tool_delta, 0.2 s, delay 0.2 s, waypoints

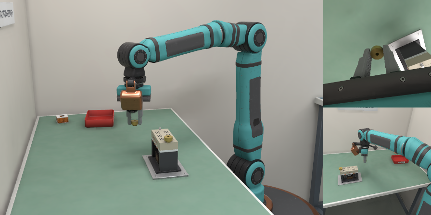R -93 382 1259, 0 100 0, 100 0 -4, 25. Camera 1359, 0 26 97, 100 0 0

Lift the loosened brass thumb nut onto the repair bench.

R507490556500499617476
